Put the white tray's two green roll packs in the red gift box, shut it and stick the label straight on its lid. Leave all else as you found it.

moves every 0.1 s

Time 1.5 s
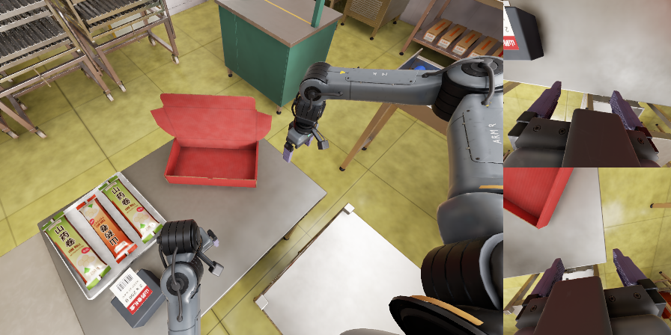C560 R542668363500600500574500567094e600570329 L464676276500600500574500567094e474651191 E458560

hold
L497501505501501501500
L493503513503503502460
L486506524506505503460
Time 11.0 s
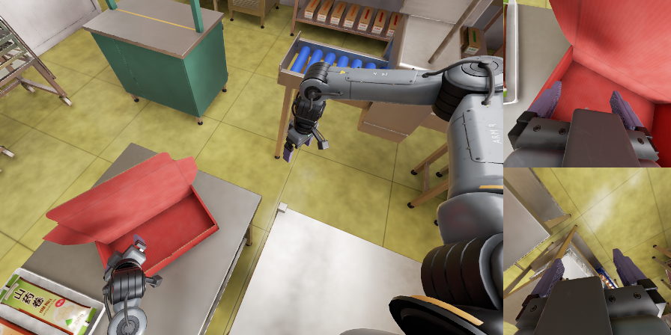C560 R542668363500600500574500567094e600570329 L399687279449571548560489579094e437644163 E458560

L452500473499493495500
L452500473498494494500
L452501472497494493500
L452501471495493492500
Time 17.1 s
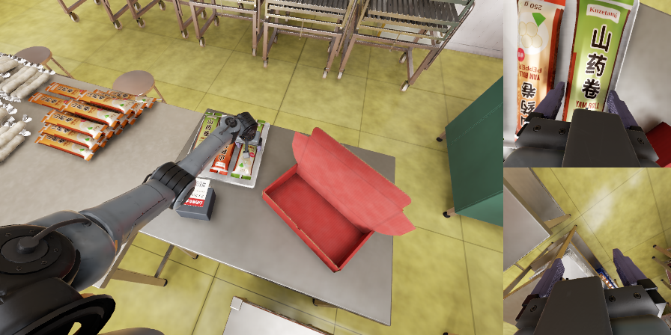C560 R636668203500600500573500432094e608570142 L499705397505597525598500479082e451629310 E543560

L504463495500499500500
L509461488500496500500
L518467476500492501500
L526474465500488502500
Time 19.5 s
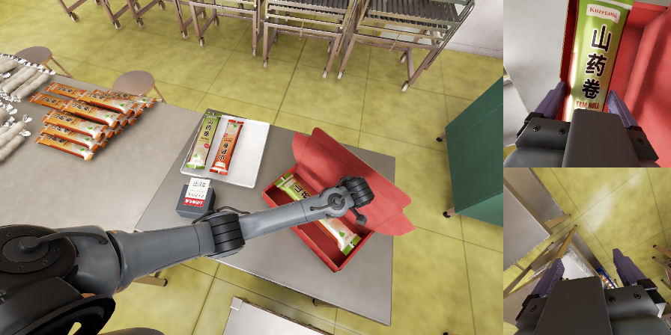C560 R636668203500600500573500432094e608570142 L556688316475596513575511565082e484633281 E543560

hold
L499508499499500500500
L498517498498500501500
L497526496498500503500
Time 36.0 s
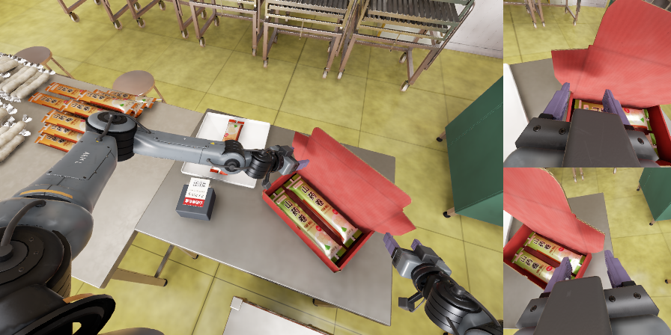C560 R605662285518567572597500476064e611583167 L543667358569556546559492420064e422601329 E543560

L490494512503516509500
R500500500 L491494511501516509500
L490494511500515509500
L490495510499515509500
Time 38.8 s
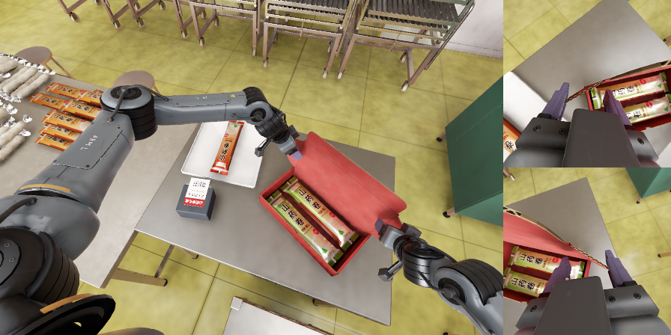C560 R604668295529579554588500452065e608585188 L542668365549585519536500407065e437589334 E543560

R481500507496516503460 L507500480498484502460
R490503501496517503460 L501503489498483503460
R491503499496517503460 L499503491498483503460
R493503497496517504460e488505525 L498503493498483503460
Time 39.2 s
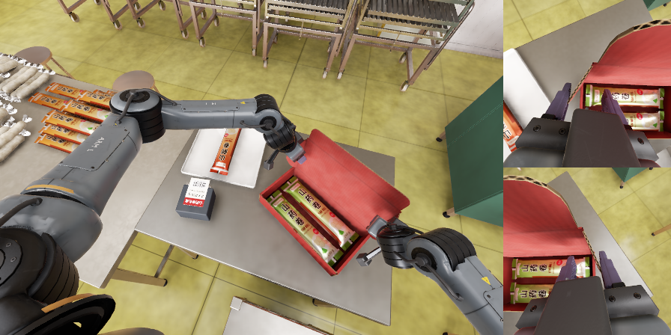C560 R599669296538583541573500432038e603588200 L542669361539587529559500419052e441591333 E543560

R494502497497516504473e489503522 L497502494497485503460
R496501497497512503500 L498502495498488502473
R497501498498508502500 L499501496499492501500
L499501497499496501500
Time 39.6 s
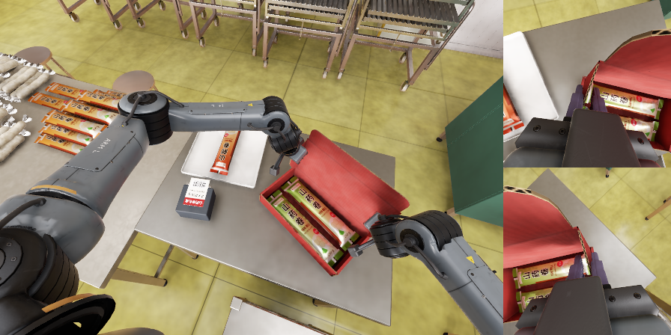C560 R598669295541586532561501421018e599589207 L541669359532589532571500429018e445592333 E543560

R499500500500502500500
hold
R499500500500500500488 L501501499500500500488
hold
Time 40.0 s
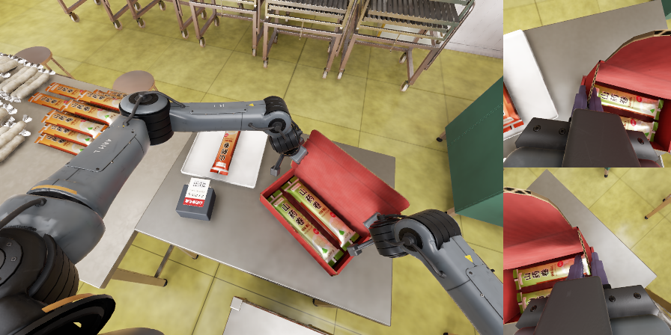C560 R598669295541586532560501420018e599589207 L541669359532589532571500430007e446592333 E543560

R500500500
L500500500
hold
hold
R499501500500500500497 L499501499
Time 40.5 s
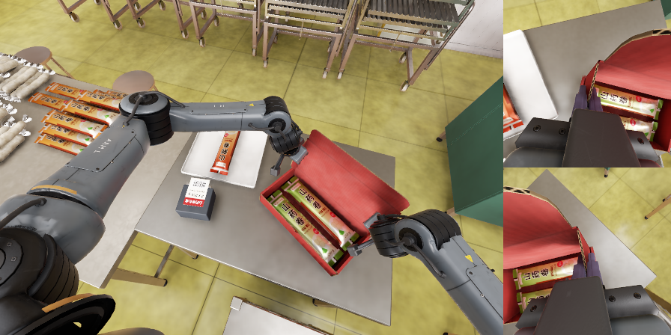C560 R598669295541586532560501420007e599589207 L541669359532589532571500430007e446592333 E543560

R496503497501500498500 L496504497501500498500e492499501
R492507494503500497500 L492507493503500496500
R487512489505499496500 L487513489505500494500
R483517486505499495500e501517488 L484517486506501493500
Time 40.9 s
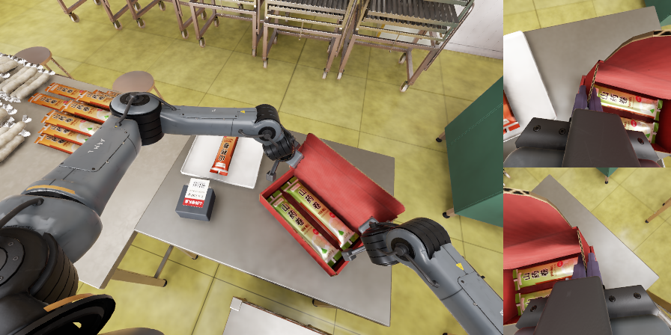C560 R595670292545581536561502420006e600591205 L539671357538585537571498430007e438593333 E543560

R482522485505499495500e499524486 L482522484506501493500
R483525485505500495500e498527484 L482525485506500493500
R486525486505500495505e499526481 L485525486506500492500
R487525487505499495500e499518483 L487524488506501492500
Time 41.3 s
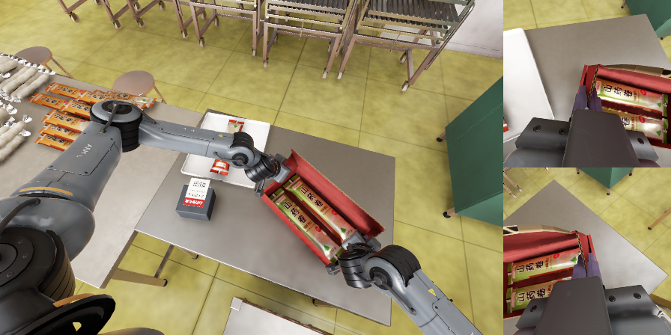C560 R588678287553573544561503421006e599601198 L532678351548575545571497429007e426597331 E543560

R488525488504498495500 L488525490506502493500
R491524490503497494520 L489523492507503495500
R495518493502497494500 L492518496506503496500
R498511495501498496500 L494513497505502497500
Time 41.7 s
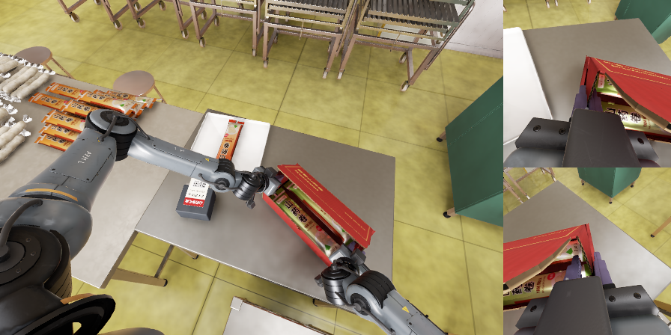C560 R584688283557566549564502423026e599601199 L528687348556566550568497427007e421602328 E543560

R499506496501499498500 L497509498
hold
L500502500500501501500
hold
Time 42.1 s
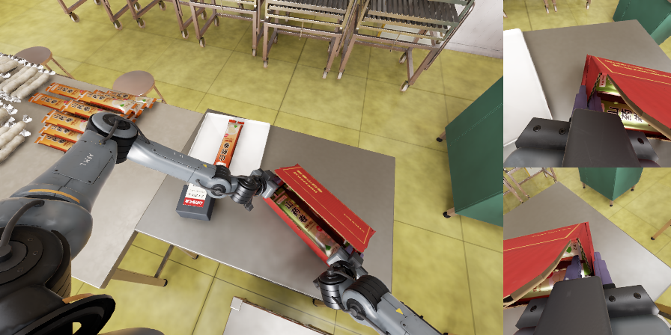C560 R584689282558564550565501424026e598600201 L527689347558564551567499426007e420603327 E543560

hold
R496494495 L499506499501500498500
R491488489 L499509498503500496500
R485483483 L498510498504500496500
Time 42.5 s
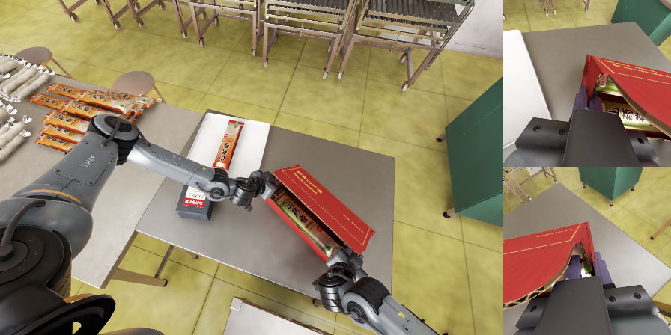C560 R582687280558564550565501424026e599601198 L527690347560561552567498425007e421605327 E543560

R480478480 L498508498504500496500
R476473478 L498506499
R472470477500500500500 L498504499501500499500
R470468477e484542461
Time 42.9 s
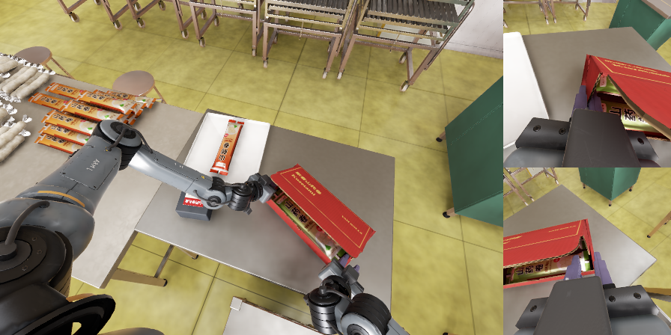C560 R571675271557564551565502424026e598611185 L526692347563556554566498425007e421607326 E543560

R469468482500499500474e480540468 Le503498502
R470473505502495503500e483525490
R472479532505492507500
R473483546506490509500 L500501501
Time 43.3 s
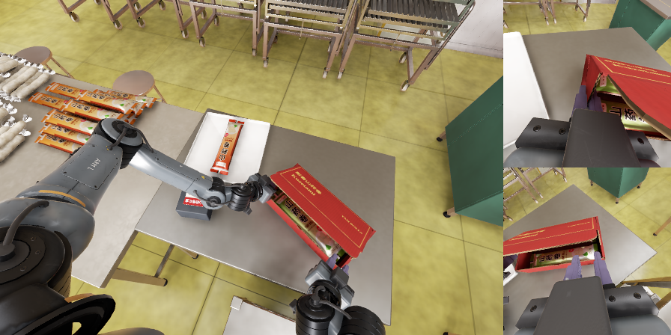C560 R559663272551566556570507429026e591623179 L526692346563555554566498425007e422606326 E543560

R472485547506489509500
R472485547506488509500
R473484548506488509500
R473484547505488510500e496491530
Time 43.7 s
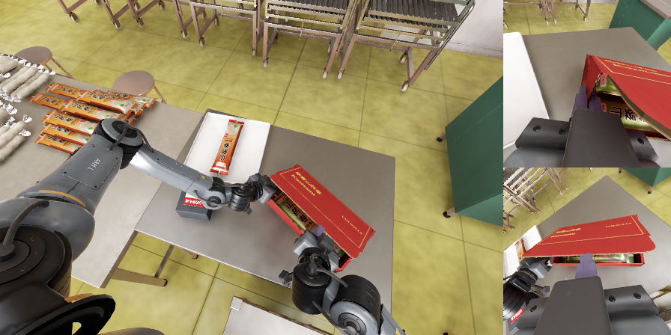C560 R547657293531566569579523442000e589621192 L526692347563556555566498425007e422606326 E543560

R472484546505489510500
R474485543505489509500
R477487539505490508500
R483490529504493506500e497491517
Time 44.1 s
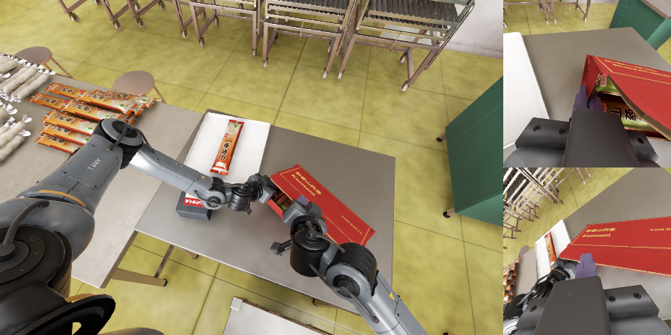C560 R535650312511563577582537457000e586618203 L526692347563556555566498425007e422606326 E543560

R489493519503495504500
R494496509
R498499503
hold
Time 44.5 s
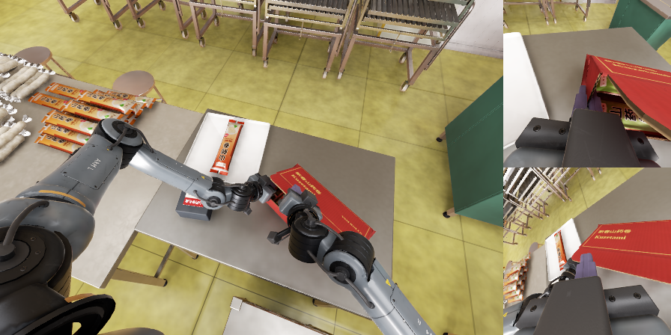C560 R532648317505562579583541462000e586616207 L526692347563556554566498425007e422606326 E543560

hold
R500507506
R499514512
R499519516
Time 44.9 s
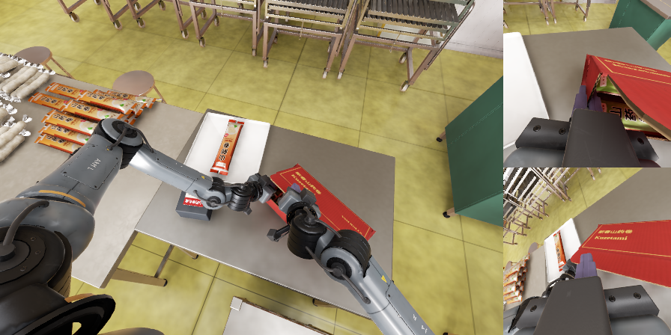C560 R532651320505562578583541462000e585616208 L526692347563556554566498425007e422606326 E543560

R498520516 L499501500500499501519
R497518509500499500500
R496514502e499499502 L500501500500500500500
R498508498
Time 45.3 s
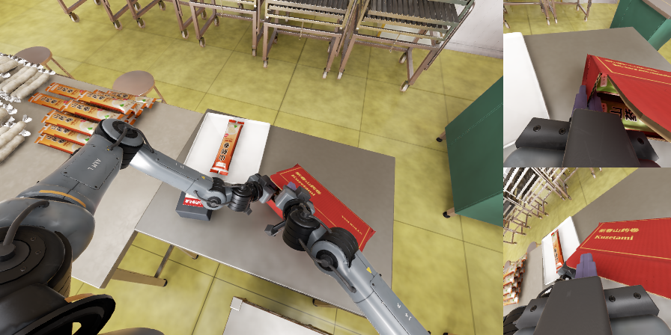C560 R531659324505562578583541463000e583616211 L526692347562556555567499426007e422607326 E543560

R499502499
hold
hold
hold
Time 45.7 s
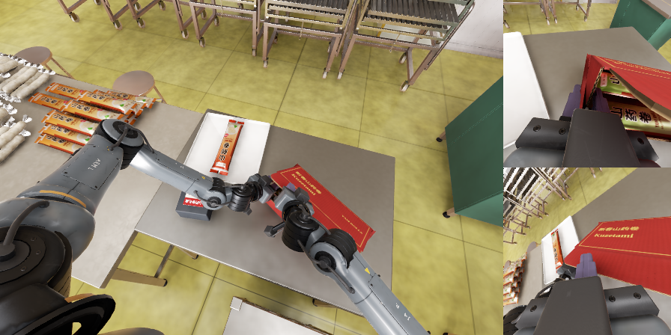C560 R531659324505562579583541463000e583616210 L526693347562556555567499426026e422607326 E543560

hold
L493494495
L486488490
L478484487
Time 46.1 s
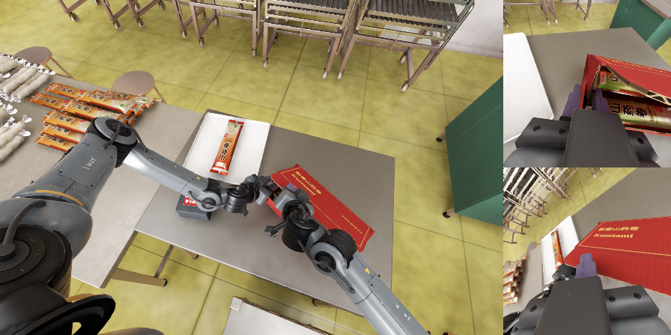C560 R531659324505562579583541463000e583616210 L522689344562556555567499426026e419605326 E543560

L473480489499502500500
L468479504498505500500
R499501500 L467479522497508500540
R498504500499501501500 L474482531495512500540
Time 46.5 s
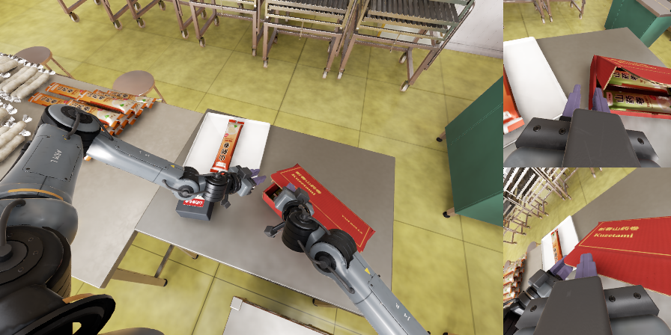C560 R531660324505562579583541463000e583616210 L510681346566557549562497421026e403595325 E543560

R496508500497501502500 L486486532494515500540
R493515499494502502500 L510495527493516500540
R491521499492503503500 L532504520492517500540e527499513
R489524499491503504500 L545508517492518500540
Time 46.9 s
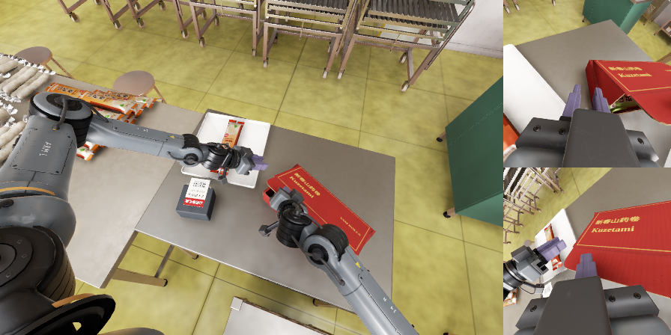C560 R527667324505569572580541456000e578620212 L516679359576561522538487408026e403588327 E543560

R489524499490503504500e480510510 L546509517493518500540
R488524499490503503500 L545510516493517501540
R489524499490503503500 L545509515493517501540
R490522499491503504500 L541508514493516500540
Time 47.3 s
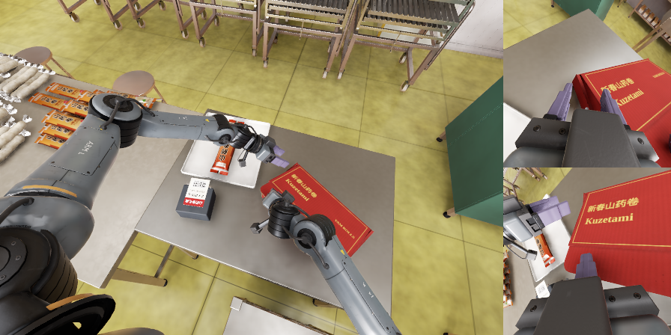C560 R523676324504578563576538448000e569624217 L533683365578563498516478404055e427593332 E543560

R491520499492502503500 L537508513494514500539
R490521499492502503500 L533509507496512500500
R490524500492502503500e481502511 L531512498498510500500
R491526501492502503500e481499513 L527517489501507500500
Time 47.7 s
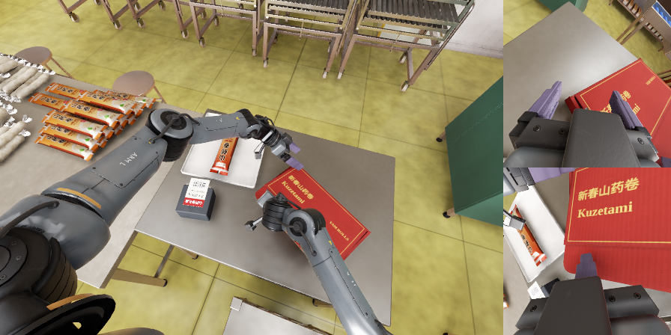C560 R519685323502585552573535441000e560627220 L549687367576562479497471404092e454601328 E543560

R492526501492502503500 L524519482503504499500
R492524500492502503500 L520518480503503499500
R492521499493501503500 L516516481503502499500
R492517497 L511513483504502499500
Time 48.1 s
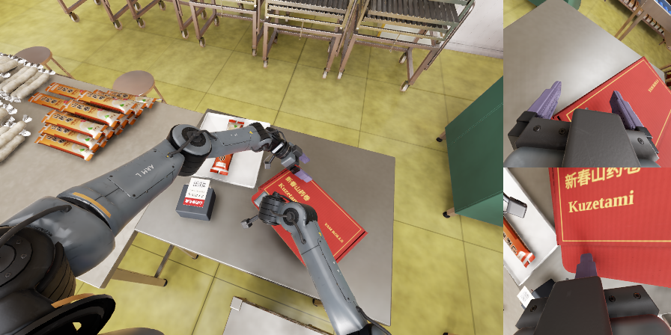C560 R515697323499591541569530435000e552626225 L559695358576561477490476403094e463607322 E543560

R492514494498500500500 L505511485505503499500
R491514493499500500500 L501509487504503499500
R494518495 L500506492502502499500
R497524496 L500503495
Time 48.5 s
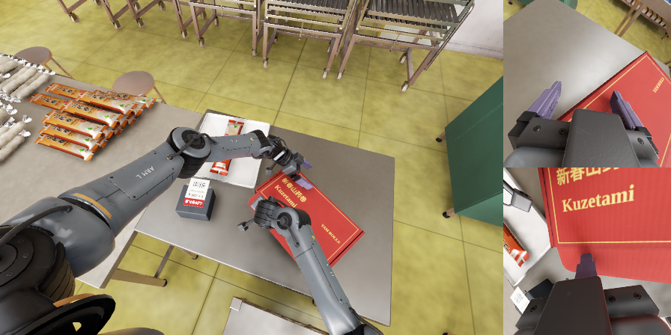C560 R512701322500591541570530435000e550628224 L560698354576561477486481403094e463609321 E543560

R498531495 L499503497501500500500
R498539495 L497502498
R499546492e488502504
R497500496499500501510
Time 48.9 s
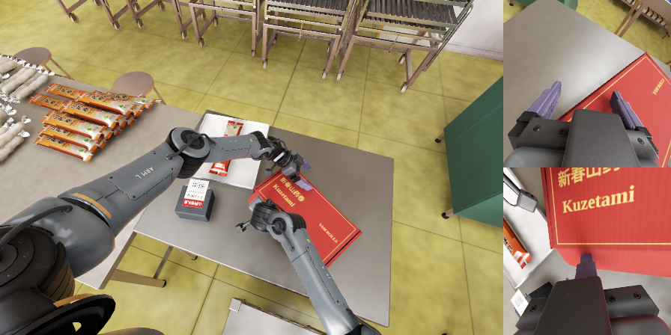C560 R512702324501589546570532436000e549628224 L560699353576561478486481403094e462609321 E543560

R498499494497500501505
L499501496
hold
hold
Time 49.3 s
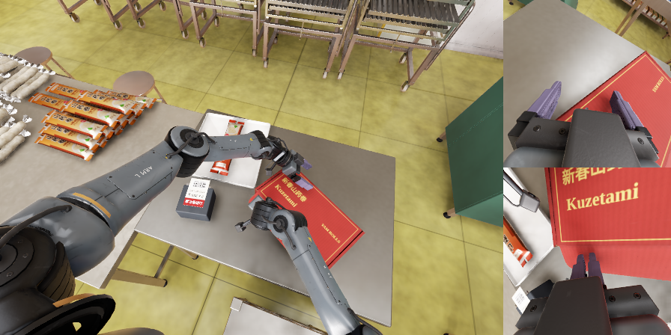C560 R511700323501590544570531435006e550628224 L560698353576562478487481403094e462608322 E543560

R501503498
R500501499
R500500499
hold
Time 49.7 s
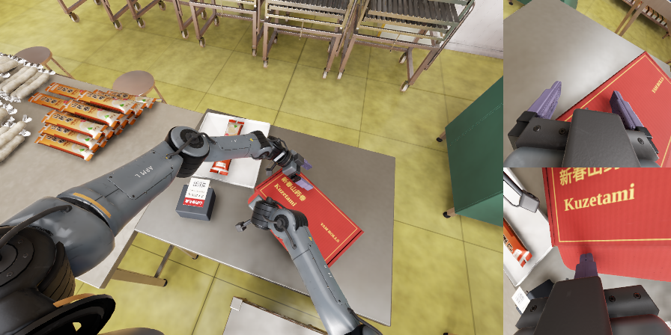C560 R511700323501590544569531435000e550628224 L560699353576562478486481403094e462608322 E543560

hold
L492499504499501500500
L484498507499502500500
L481499507500503500500
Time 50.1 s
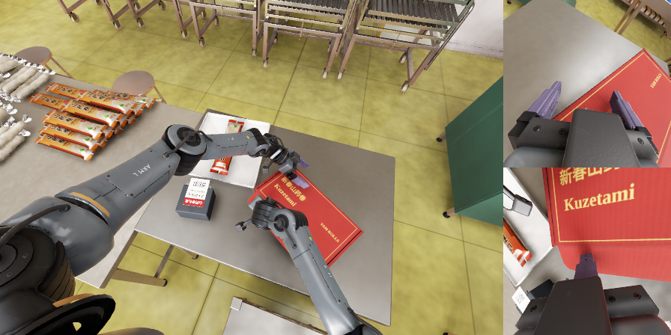C560 R511700323501590544569531435000e550628224 L555698355575561476485481403094e460608323 E543560

R500501499 L483502503501504500500
R495497500498501501500 L489504499502503499500
R488494501497502502500 L495505498502502499500
R481494503498503501500 L497504498
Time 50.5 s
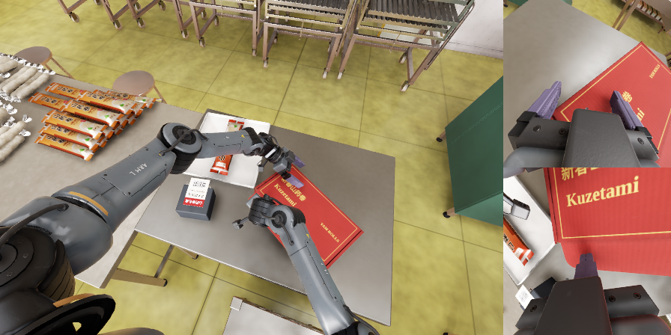C560 R508699323500591541568530433000e547628225 L552698355575561474480483403094e457608324 E543560

R479498504498502501500
R484505502 L498503498499499501500
R492510501500500500500 L499502499
L500501499500499501500
